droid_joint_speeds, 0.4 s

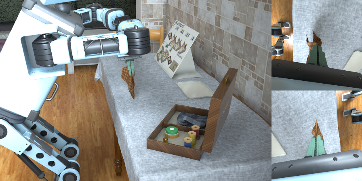R joints 127 11 -94 105 88 -87 7, 435 21 136, 11 -1 -99, -99 5 -11, 2. L joints 127 52 -95 124 -93 86 160, 449 211 135, 10 0 -99, 99 -4 10, 3. Torso joints 345. Base. Camera 171 -1483 658, 17 91 -37, 98 -19 -1

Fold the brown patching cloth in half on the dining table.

[-0.22, -0.02, -0.08, -0.46, -0.06, 0.12, -0.44, 1.00, -0.22, -0.20, -0.06, -0.53, -0.05, -0.13, -0.32, 0.95, 0.000, 0.000, 0.000, 0.000]
